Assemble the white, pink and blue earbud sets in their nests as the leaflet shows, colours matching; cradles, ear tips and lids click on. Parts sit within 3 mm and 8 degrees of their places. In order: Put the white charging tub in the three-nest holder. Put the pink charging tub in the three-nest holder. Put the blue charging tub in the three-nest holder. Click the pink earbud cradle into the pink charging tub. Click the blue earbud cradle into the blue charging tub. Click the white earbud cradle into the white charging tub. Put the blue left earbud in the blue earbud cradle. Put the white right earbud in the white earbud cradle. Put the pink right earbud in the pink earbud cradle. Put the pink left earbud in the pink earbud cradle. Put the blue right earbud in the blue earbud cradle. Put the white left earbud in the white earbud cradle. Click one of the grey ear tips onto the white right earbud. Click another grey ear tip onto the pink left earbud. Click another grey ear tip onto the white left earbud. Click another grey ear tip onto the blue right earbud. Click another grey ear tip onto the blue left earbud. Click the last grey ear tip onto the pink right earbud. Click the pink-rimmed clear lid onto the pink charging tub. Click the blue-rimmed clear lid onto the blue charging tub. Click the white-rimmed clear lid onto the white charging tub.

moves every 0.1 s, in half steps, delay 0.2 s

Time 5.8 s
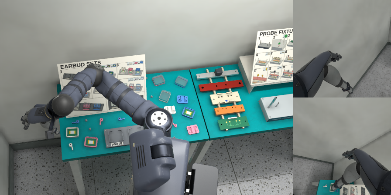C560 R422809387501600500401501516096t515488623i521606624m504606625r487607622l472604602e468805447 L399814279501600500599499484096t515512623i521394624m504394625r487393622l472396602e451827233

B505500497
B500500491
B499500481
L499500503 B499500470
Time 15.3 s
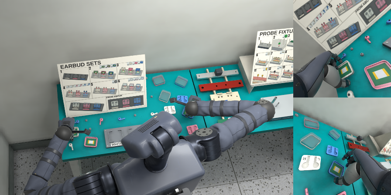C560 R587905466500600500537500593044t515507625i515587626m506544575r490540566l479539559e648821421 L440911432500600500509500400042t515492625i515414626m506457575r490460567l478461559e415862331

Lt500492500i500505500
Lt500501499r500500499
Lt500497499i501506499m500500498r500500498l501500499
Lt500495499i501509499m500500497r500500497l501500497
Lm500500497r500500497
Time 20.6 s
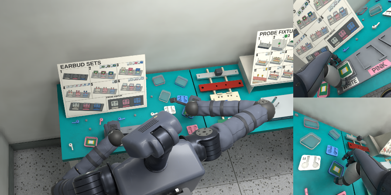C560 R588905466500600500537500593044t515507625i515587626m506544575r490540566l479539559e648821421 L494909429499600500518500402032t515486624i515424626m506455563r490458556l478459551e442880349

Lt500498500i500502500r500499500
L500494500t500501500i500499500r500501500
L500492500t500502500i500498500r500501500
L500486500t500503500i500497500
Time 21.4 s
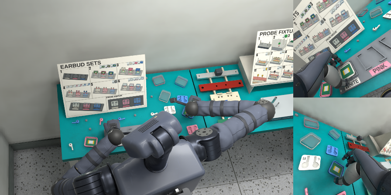C560 R588905466500600500537500593044t515507625i515587626m506544575r490540566l479539559e648821421 L493905428499600501518501402039t515491624i515419626m506455563r490458556l478459551e442879350

L433500478499516498500m500500506l500501503e427464456
L424500474500518500500m500501505r500500502e419454449
L422500475500520500500m500501504r500500502l500500502
L427500477499518498500r500500502
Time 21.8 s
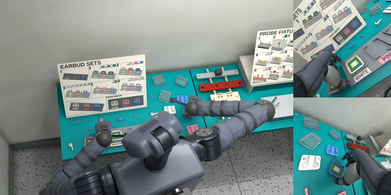C560 R588905466500600500537500593044t515507625i515587626m506544575r490540566l479539559e648821421 L482905425500600500508500400045t515494624i515413626m506456571r490460562l478460556e431875344

L436500481499516498500r500500502
L453500485500512500500r500500502l501500502
L470498492500508500500r500500502
L486498496
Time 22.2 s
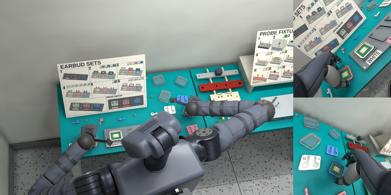C560 R588905466500600500537500593044t515507625i515587626m506544575r490540566l479539559e648821421 L466905420500600500494500400044t515494624i515413626m506457574r490460564l478460558e415862331

L495500498
hold
hold
hold
hold
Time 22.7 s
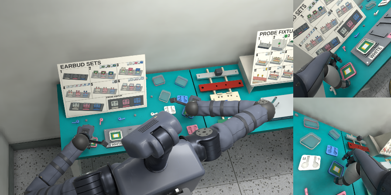C560 R588905466500600500537500593044t515507625i515587626m506544575r490540566l479539559e648821421 L464905419500600500493500400044t515494624i515413626m506457574r490460566l479460559e413860330

hold
L501510502500498500500
L501522502
L500528500500498500500
L499526498
L500520500
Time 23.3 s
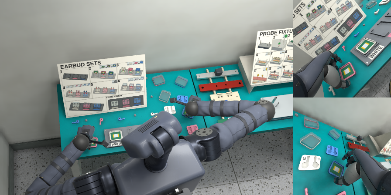C560 R588905466500600500537500593044t515507625i515587626m506544575r490540566l479539559e648821421 L464907420500600500493500400044t515494624i515413626m506457574r490460566l479460559e414861330

L500512500
L500506500
hold
hold
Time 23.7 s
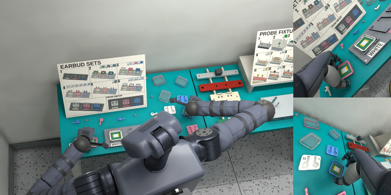C560 R588905466500600500537500593044t515507625i515587626m506544575r490540566l479539559e648821421 L464911419500600500494500400044t515494624i515413626m506457574r490460566l479460559e416862329

hold
Lt500492500i500507500
Lt500489500i500510500
Lt500489500i500510500
Lt500499500i500502500
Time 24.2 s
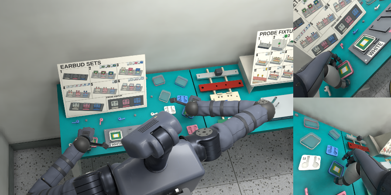C560 R588905466500600500537500593044t515507625i515587626m506544575r490540566l479539559e648821421 L464912419500600500494500400039t515490624i515416626m506457574r490460566l479460559e416862329

Lt500495499i501505499m500500498r500500498l500500498
Lt500493499i501508499m500500497r500500497
Li501507499m500500497l501500497
Lt501491499i501509499m500500497r500500497
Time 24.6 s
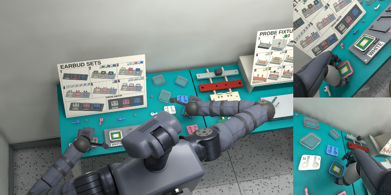C560 R588905466500600500537500593044t515507625i515587626m506544575r490540566l479539559e648821421 L464912419500600500494500400031t515485624i515422625m506457572r490460564l479460558e416862329

Lm500500497r500500497l501500498
Lm500500497l500500498
Lm500500497r500500497l500500498
hold
L500498500i500509499m500500497r500499497l500499498
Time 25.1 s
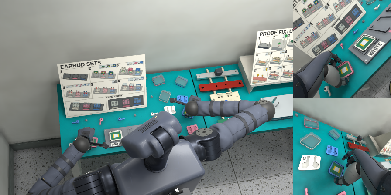C560 R588905466500600500537500593044t515507625i515587626m506544575r490540566l479539559e648821421 L464912419500600500494500400030t515485624i515422625m506457568r490460561l479460555e416862329

L500494500
L500490500m500500497l500499498
L508480502500498500500m500499498r499499499l500499498
L524466505500496500500
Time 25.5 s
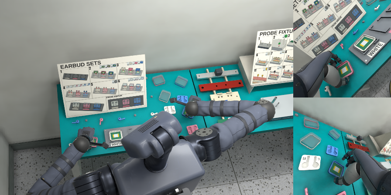C560 R588905466500600500537500593044t515507625i515587626m506544575r490540566l479539559e648821421 L464911419500600500494500400030t515485624i515422625m506456564r491459557l479459552e415862329

L545458511498494501500
R500500500 L567458517497490502500r500499499
L583470522495488503500e557544578
L591486523495488503500
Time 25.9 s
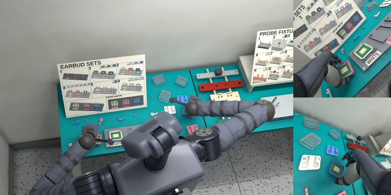C560 R588905466500600500537500593044t515507625i515587626m506544575r490540566l479539559e648821421 L473902422500600499499499400031t515485624i515422625m506456563r490458557l478458551e421867337

L591496523495488503500
L591500523495488503500
L591502523495488503500
L592506522495488503500
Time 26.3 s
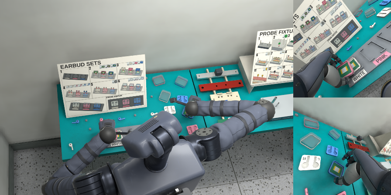C560 R588905466500600500537500593044t515507625i515587626m506544575r490540566l479539559e648821421 L493901427498600495508495400031t515485624i515422625m506456563r490458556l478458551e438876353

L588510522497490502500e583512554
L580514520497490502500e573506544
L562516516497492502500
L543512511498494501500
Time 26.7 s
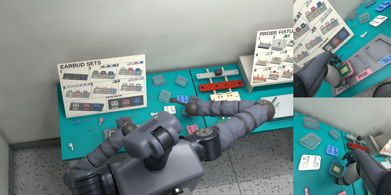C560 R588905466500600500537500593044t515507625i515587626m506544575r490540566l479539559e648821421 L510902431497600491516492402031t515485624i515422625m506456563r490458556l478458551e452879363

L524506505
L510502501
hold
hold
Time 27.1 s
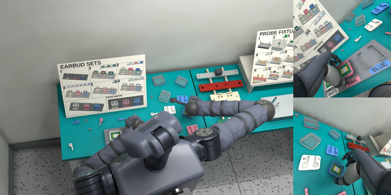C560 R588905466500600500537500593044t515507625i515587626m506544575r490540566l479539559e648821421 L518905433497599490520491402031t515485624i515422625m506456563r490458556l478458551e463880368

hold
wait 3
L500510500
L500518500497502499500
L503514501498502497500
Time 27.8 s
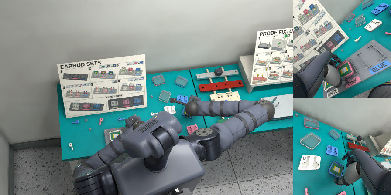C560 R588905466500600500537500593044t515507625i515587626m506544575r490540566l479539559e648821421 L518905433497599490520491402031t515485624i515422625m506456563r490458556l478458551e463880368

L505504502
L503500501502500495500
L498498501502500492500
L497500502
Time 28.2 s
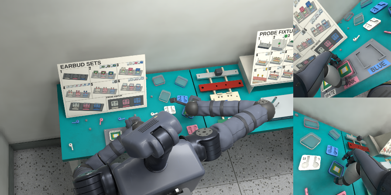C560 R588905466500600500537500593044t515507625i515587626m506544575r490540566l479539559e648821421 L519907433498599489519490402031t515485624i515422625m506456563r490458556l478458551e463880367

L497500504502500499500
L500502500510500501500
L500504496518500504500
L499506494
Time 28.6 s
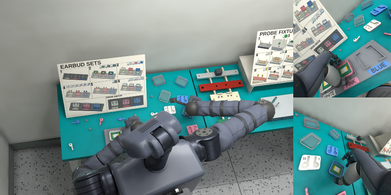C560 R588905466500600500537500593044t515507625i515587626m506544575r490540566l479539559e648821421 L519907433502600490518490402031t515485624i515422625m506456563r490458556l478458551e462881365

L500506496
L502504499
L500502500
hold
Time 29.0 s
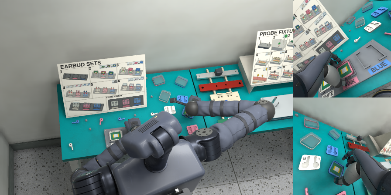C560 R588905466500600500537500593044t515507625i515587626m506544575r490540566l479539559e648821421 L519908433500600498518498402031t515485624i515423625m506456563r490458556l478458551e460882363

Lt500490499r500499499
Lt500493499i501506499r500499500
Lt500498500i500502500r499500500
L500498500t500501500i500499500r500501500
L500496500t500502500i500498500
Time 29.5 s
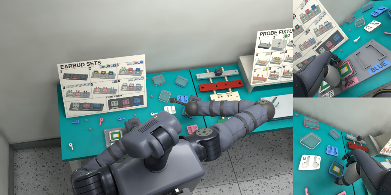C560 R588905466500600500537500593044t515507625i515587626m506544575r490540566l479539559e648821421 L519909433500600498518498402031t515485624i515422625m506456563r490457556l478458551e460882363

L500492500t500503500i500497500
L500484500t500504500i500496500
L497476499503500501500t500504500i500495500m500501505r500502503l500500503
L483466498503502501500m500500506r500501506l500501503e483492510
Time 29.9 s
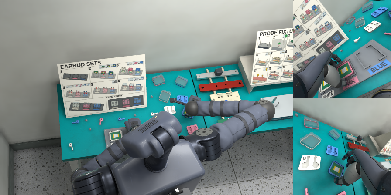C560 R588905466500600500537500593044t515507625i515587626m506544575r490540566l479539559e648821421 L519907433500600498519498402035t515488624i515419625m506456563r490458556l478458551e460881363

L463458495500504500500m500500506r500501505l501502506
L440454490499510498500m500500506l500501504
L419452486500512500500m500501505r500500502
L407450486500514500500r500500502l500500502
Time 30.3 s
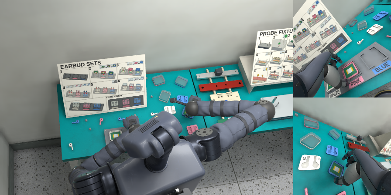C560 R588905466500600500537500593044t515507625i515587626m506544575r490540566l479539559e648821421 L515901432500600499517499401040t515491624i515415625m506456569r490459561l478460555e457880364

L402450484500514500500r500500502e412468474
L402450484500514500500r500500502e410462470
L403454486500514500500r500500502l500500501e415458463
L403472486500514500500r500500502
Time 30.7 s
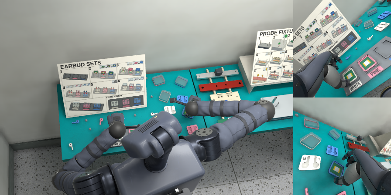C560 R588905466500600500537500593044t515507625i515587626m506544575r490540566l479539559e648821421 L495890429500600500507500400040t515491624i515415625m506457574r490460563l478460558e439875359

L402490484500514500500
L402500484500514500500l501501501
L403500483500516500500
L403500483500514500500
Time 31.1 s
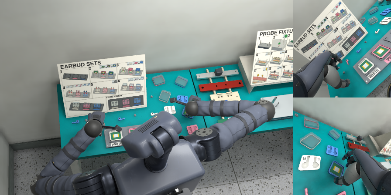C560 R588905466500600500537500593044t515507625i515587626m506544575r490540566l479539559e648821421 L474883426500600500496500400040t515491624i515415625m506457574r490460566l478460559e421866348

L403500486500514500500
L403502486499514498500
L402500484500514500500
L402500484500514500500
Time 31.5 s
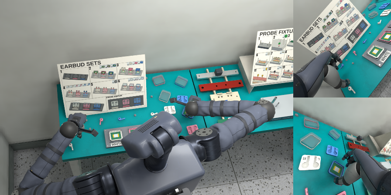C560 R588905466500600500537500593044t515507625i515587626m506544575r490540566l479539559e648821421 L450883422500600500483500401040t515491624i515415625m506457574r490460566l479461560e406850328

L403500486500514500500
L410500486500512500500
L422500488502512499500
L444502490500508500500
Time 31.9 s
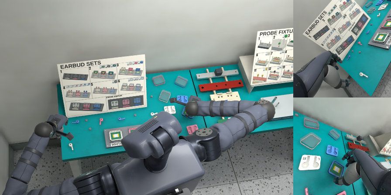C560 R588905466500600500537500593044t515507625i515587626m506544575r490540566l479539559e648821421 L431883420500600500474500404040t515491624i515415625m506457574r490460566l479461560e402840320

L464500493500506500500
L483500498
hold
hold
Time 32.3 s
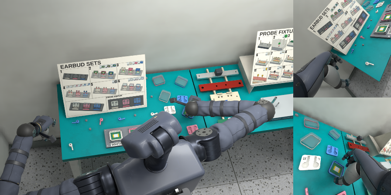C560 R587905466500600500537500593044t515507625i515587626m506544575r490540566l479539559e648821421 L418883418501600501467501406040t515491624i515415625m506457574r490460566l479461560e401835316

L502500499
hold
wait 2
R502510499500498500500
R502522499
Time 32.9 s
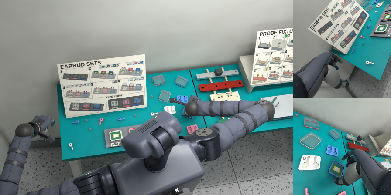C560 R588905466500600500537500593044t515507625i515587626m506544575r490540566l479539559e648821421 L417883418500600501467501406040t515491624i515415625m506457574r490460566l479461560e401835316

R502526499500498500500
R502524499
R501520497
R499514498
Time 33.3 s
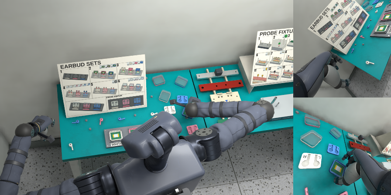C560 R588908466500600500535500594044t515507625i515587626m506544575r490540566l479539559e647822422 L417883418500600501467501406040t515491624i515415625m506457574r490460566l479461560e401835316

R500506500
hold
hold
hold
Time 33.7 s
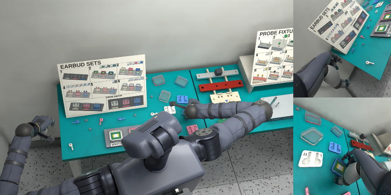C560 R588912466500600500535500594044t515507625i515587626m506544575r490540566l479539559e647824422 L417883418500600501467501406040t515491624i515415625m506457574r490460566l479461560e401835316

Rt500502500i500497500
Rt500509500i500489500
hold
Rt500509500i500495500
Rt500497500i500499500
Rt500501499i500494499m500500498r500500499
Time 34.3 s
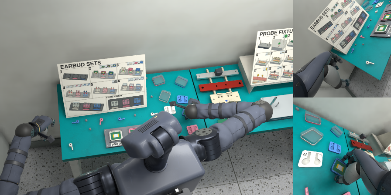C560 R588911466500600500535500594032t515514625i515579626m506544575r490540566l479539559e647824422 L417883418500600501467501406040t515491624i515415625m506457574r490460566l479461560e401835316

Rt500505499i501490499m500500497r500500497l500500498
Rm500500497l501500497
Rt501510499i501491499m500500497r500500497
Rm500500497r500500497l501501497
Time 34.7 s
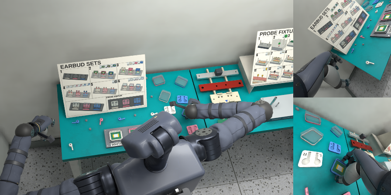C560 R588911466500600500535500594032t515513624i515576625m506544572r490540564l479539558e647824422 L417883418500600501467501406040t515491624i515415625m506457574r490460566l479461560e401835316

Rm500500497r500500497
Rm500500497r500500497l500500498
Rt500509499m500500497r500500497l500500498
R500498500
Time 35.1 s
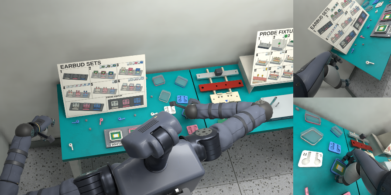C560 R588911466500600500535500594031t515513624i515576625m506544568r490540560l479540554e647824422 L417883418500600501467501406040t515491624i515415625m506457574r490460566l479461560e401835316

R500492500m500500497r500501497l500501498
R497484499501498502500
R486472492499492503500
R474460482498484501500m500501498r499501499l500501499
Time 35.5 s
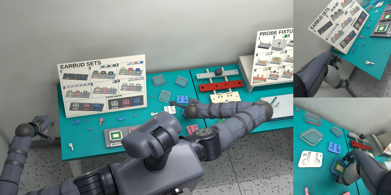C560 R588910466500600500535500594031t515513624i515576625m506544565r491541557l479540552e647823421 L417883418500600501467501406040t515491624i515415625m506457574r490460566l479461560e401835316

R456458470498474501500
R437464462497466502500
R427478456495466503500r500502499l500501500e486508517
R425492452495470503500e476516527
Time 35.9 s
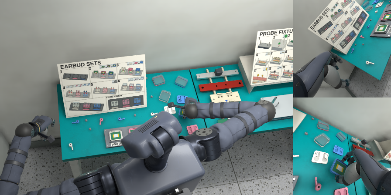C560 R578901460499600498517502599032t515513624i515576625m506545563r490541556l478541551e648821421 L417883418500600501467501406040t515491624i515415625m506457574r490460566l479461560e401835316

R425500452495474503500
R423502453495476503500
R424504451495478503500
R425508452497480502500
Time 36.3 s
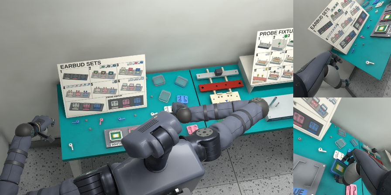C560 R561900450497600494496506600032t515513624i515576625m506545563r490543556l478542551e641827428 L417883418500600501467501406040t515491624i515415625m506457574r490460566l479461560e401835316

R432514456497484502500e445544533
R440516463497488502500e448538529
R455512473497492502500
R471510482
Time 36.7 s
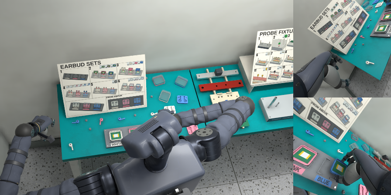C560 R548903441497600492484508598032t515513624i515576625m506545563r490543556l478542551e633834433 L417884418500600501467501406040t515491624i515415625m506457574r490460566l479461560e401835316

R488504491498498501500
hold
R501500502
hold
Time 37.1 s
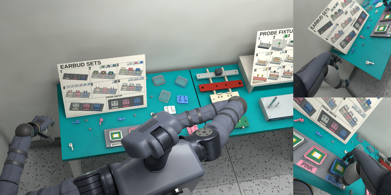C560 R542904437497599490481509598032t515513624i515576625m506545563r490543556l478542551e627839436 L417883418500600501467501406040t515491624i515415625m506457574r490460566l479461560e401835316

hold
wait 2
R501500502502500499500
R502502503
R503510501502500499500
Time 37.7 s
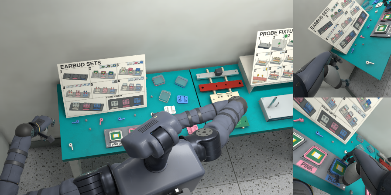C560 R543904438497599490481509598032t515513624i515576625m506545563r490543556l478542551e627839436 L417883418500600501467501406040t515491624i515415625m506457574r490460566l479461560e401835316

R503518501
R503512501501500497500
R504504500500500496500
R503500501501500493500
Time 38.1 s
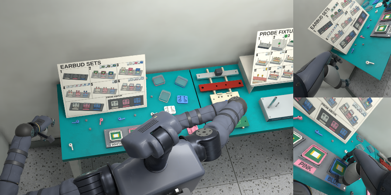C560 R543907438498600491481508598032t515513624i515576625m506545563r490543556l478542551e627840435 L417883418500600501467501406040t515491624i515415625m506457574r490460566l479461560e401835316

R498500501501500493500
R497500502502500495500
R497500504503500498500
R498504501510500501500
